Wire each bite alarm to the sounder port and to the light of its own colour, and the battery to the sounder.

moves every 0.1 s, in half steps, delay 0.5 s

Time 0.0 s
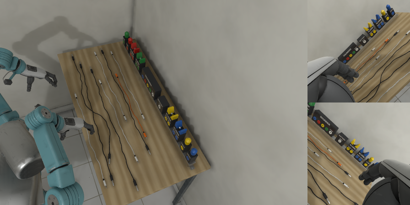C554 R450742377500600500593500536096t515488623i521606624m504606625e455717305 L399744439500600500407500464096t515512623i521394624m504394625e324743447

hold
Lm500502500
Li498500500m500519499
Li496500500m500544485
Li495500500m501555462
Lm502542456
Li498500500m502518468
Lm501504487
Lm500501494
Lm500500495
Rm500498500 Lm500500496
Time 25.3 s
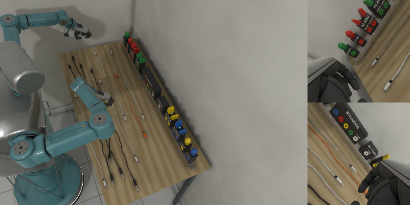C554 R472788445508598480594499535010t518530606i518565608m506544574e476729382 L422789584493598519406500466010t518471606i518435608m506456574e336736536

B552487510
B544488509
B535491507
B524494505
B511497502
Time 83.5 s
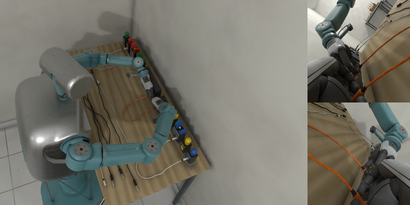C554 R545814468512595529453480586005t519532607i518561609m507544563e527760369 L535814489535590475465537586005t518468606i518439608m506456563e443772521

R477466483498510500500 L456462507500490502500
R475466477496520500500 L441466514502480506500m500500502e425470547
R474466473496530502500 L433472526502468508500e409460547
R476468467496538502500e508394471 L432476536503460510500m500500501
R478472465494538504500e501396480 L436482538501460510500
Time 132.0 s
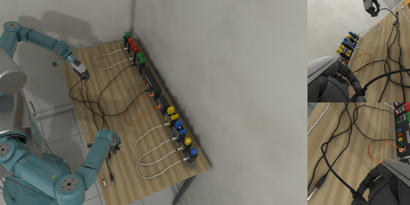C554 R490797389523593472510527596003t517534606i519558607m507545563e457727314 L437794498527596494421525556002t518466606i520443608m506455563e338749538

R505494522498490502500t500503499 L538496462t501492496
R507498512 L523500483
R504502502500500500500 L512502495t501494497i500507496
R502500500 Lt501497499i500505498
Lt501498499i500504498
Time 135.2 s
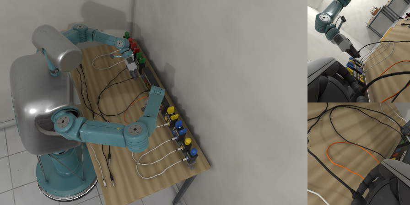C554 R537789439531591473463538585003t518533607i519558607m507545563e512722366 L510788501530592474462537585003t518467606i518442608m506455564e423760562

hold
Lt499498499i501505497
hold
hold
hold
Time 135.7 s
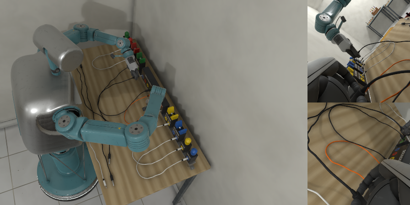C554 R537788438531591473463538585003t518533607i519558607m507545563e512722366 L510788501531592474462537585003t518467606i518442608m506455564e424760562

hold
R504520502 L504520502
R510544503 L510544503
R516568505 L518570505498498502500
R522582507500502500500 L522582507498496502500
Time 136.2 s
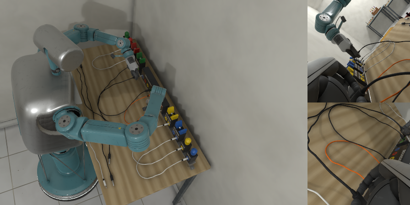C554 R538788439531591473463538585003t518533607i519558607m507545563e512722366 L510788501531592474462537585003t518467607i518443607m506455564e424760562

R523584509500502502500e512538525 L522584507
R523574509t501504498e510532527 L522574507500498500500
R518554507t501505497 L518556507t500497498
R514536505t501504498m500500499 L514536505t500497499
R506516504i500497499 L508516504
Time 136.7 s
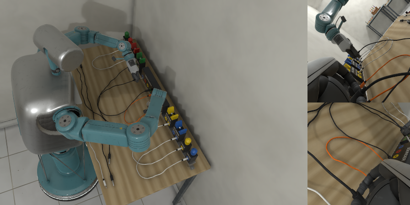C554 R539796439531591473463538585003t518533607i519558607m507545563e514726368 L512796501530592473461537584003t517467607i518443607m506455564e425764561

R502504502
Rm500500501
hold
L500500500
hold
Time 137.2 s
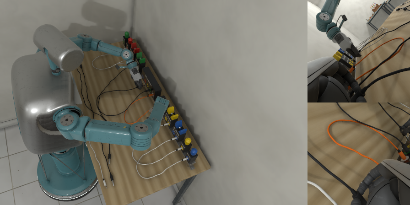C554 R545814441529592472463537585003t518534606i519558607m507545563e516735374 L517813503530592473460538584003t517467607i518443607m506455564e428773555

hold
R498498500 L500500498
hold
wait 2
R506502502500496498500 L506500504498498502500
R512504505500492498500 L512500505
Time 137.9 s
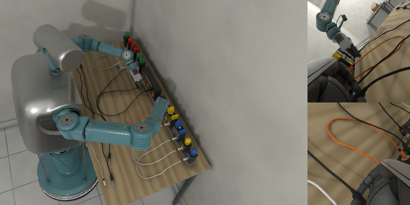C554 R545814441530592473463537585003t518534606i518558608m507545564e516735374 L518814503530592473460537584003t517467607i518443607m506455564e428773555

R514502505 L514500505500498500500
R512500505498498500500 L512500505
R510500503 L510500505
R510500505 L510500505
R512500505 L512500505
R512498505 L512498505
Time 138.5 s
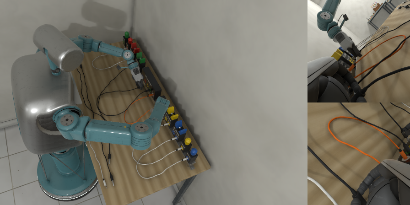C554 R546814442531591474461538584003t518534606i518558608m507545564e516736375 L519814504529592473459538583003t517467607i518443607m506455564e429773554

hold
hold
hold
R506500502502498496500t500506497i501493496m500499501 L504500504502496496500t501493497i501507497m500500501
R510500503504496492500t500510496i502490494 L510500505506496492500t501489494i502510494e496496506
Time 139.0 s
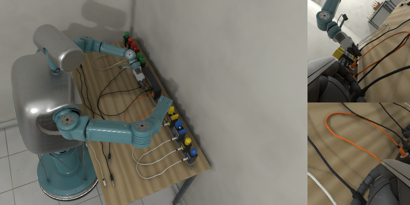C554 R549814443531591473460538583003t518534606i518558608m507545564e517737378 L522814505530592473459538583003t517467607i518443607m506455564e431773553

R514498505t500511495i502489494m499500500 L514500507504496492500t501488494i502511494m500500499e502494502
R518498507t501513493i503487492m500501499 L517500509502498496500t502486493i503513492m500500499
R522496507t501515492i503485491 L517500511t502484492i503515490
R520496507502500500500t502517490i504483488m500500499 L517498513t502482490i504517488
R523496509t501519489i504481486 L519496513t502481489i504519486
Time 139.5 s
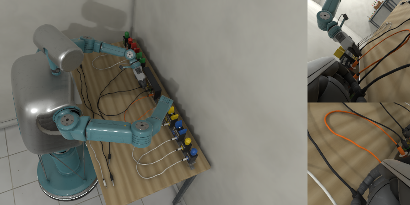C554 R550814443533591474460538583002t518534606i518558607m507545564e517737378 L523814505532591475458538583003t517467607i518443607m506455564e432773552

R527496510t502521488i505479484 L523496515t502479488i504521484
R529494510t501521487i505478483 L527496518t502478487i505522483
R531494510t501522486i504478485 L527494520t502478485i504521484m500500499
R525492509i505478484 L521494515t502478486
R516492505 L515494513
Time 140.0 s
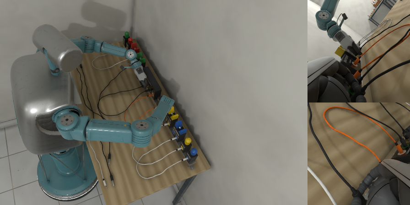C554 R553814444534591475460538583001t519535605i519558607m507545563e517738379 L526814507534591476459537583001t518465605i519443607m506455563e433773552

hold
hold
R516494505 L515494515
R518492507 L517494517
R520492507
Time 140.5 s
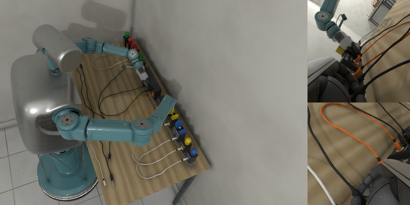C554 R556814445535591475459538583000t520537605i519558608m506545563e517739381 L528814508534591476460537584001t519464605i519443608m506455563e435773550

L519494517
R520492507
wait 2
R508496502 L506496508
R498500498 L496498500
R496500498e500488492 L494500498
R498500498
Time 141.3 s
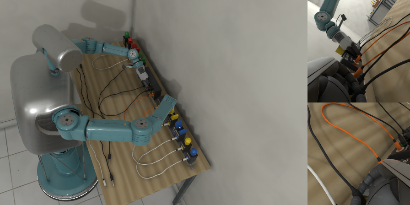C554 R556814445534591475459538583000t520537605i519558608m506545563e517739382 L528814508534591476460537584000t519464605i519443608m506455563e436773550

L498498500
Rt502519488i505480486
Rt501516490i504483488m500500499
Rt501512493i503486491m500501498
R498500498t500509495i502489494
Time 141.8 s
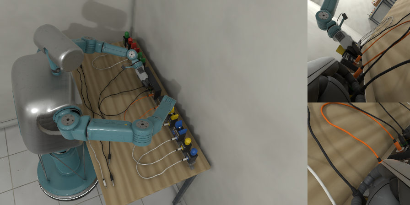C554 R555814445535590476460538583000t519537605i518558608m506545563e517738380 L528814508535591477459537583000t518464605i519443608m506455563e434773551

hold
Rm500500501
Rt501512493i503487492
Rt502515492i504485491m500499501
Rt502517490i504483489
Rt501509496i502491495 Lt502488494i502512493
Rt500499500i500499500m500501500 Lt500499500i500501500
Ri500501500 Lt500501500i500499500
Rt500498500i500501500 Lt500501500i500499500
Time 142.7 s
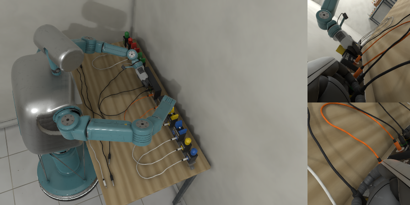C554 R555814445535591476460538584001t518536605i518558608m506545562e517738380 L528814508535591476458537583000t518464605i519443608m506455562e434773551

Rt500498500i500502499 Lt500502500i500499499
Rt500497501i500502499 Lt500503501i500498499
Rt500496500i499503500 Lt500504500i500497499
Rt500499500 Lt501504499
Ri500502500m500499503 Lt501501499i500498500m500501503
Rt499500500m500499505 Lt500499500m500501506
R496492500t500499500m500499506 L496494500m500500507
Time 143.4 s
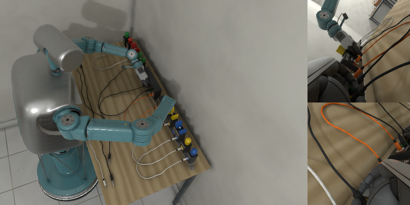C554 R555814445535590476460538584006t518533606i518561608m506546562e517738380 L528814508535591476458537583004t517467606i518440608m506455562e434773551

R488478503m500500506 L488480503t500500501m500500506
R478468497500504500500t500497501i500503500m500500505 L476466505500496500500t500503500i499497500m500500506
R469464486502510498500m500499505 L460458506500492502500
R468460466506524498500 L445456517502480506500e443458551
R471454444510540497500m500499502 L434454536505464510500m500500501
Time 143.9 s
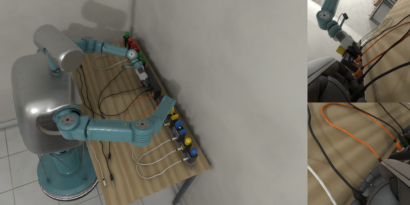C554 R555814445535591476460538584009t518531606i518564608m506545566e517738380 L527814507535591476458537583008t518470606i518437608m506456567e434773551

R474454429514552495500 L431454552505454514500
R480460425514558495500m500500501 L433458558503452514500
R486466427514560495500e461480414 L442464562503450514500
R492470428514560495500 L446472565505448516500
R494472428514558495500 L450474567505448516500
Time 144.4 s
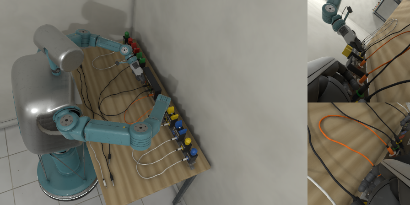C554 R548805440533591474472536589012t518528607i518567608m506544573e516732372 L518804511534592482448535578012t518472606i517434608m506456574e425767559

R496476428514558495500 L452476567505448514500
R498478428514560495500 L454476567505448514500
R498478426514560495500 L454478569505448514500
R500478424514558495500 L454480573505450516500
R502480424514558495500 L454482575505450516500
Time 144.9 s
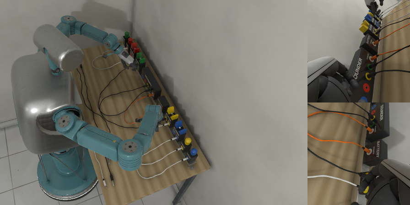C554 R544796423525593471517525595013t518528607i518567608m506544574e506726348 L503796526528596499418525552012t518472606i517434608m506456574e405753570

R501482420514558495500 L453484579507448514500
R503484414514558495500 L449486583507450514500
R503488416512550495500 L451490581505456514500
R504496426508538496500 L458496573505466510500
R503504446504524498500 L471504554502480506500
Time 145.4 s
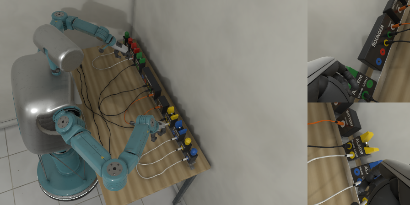C554 R543790403514595474565511575013t518528607i518567608m506544574e493732331 L489790545513598513401512509012t518472606i517434608m506456574e393748571

R502510468 L482510533
R501510486 L491510517
R502506496
hold
hold
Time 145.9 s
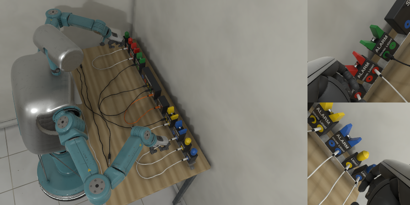C554 R543787380507598481593500536013t518528607i518567608m506544574e478740320 L475787568494598519406501467012t518472606i517434608m506456574e386745571

hold
hold
hold
R500500502
R502500502
hold
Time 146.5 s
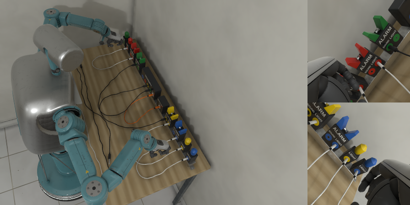C554 R543788378507598480594500534013t518528607i518567608m506544574e476742318 L474788571493598519406500466012t518472606i517434608m506456574e383744571

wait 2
B497500500
B487502500
B474504500
B462506500
B452508500
B444509500
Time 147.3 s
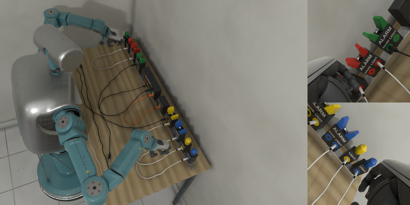C554 R544788378507598480594500534013t518528607i518567608m506544574e476742318 L474788571493598519406500466012t518472606i517434608m506456574e383744571

B440509499
B439509499
B441509500
B446509500
B454508500
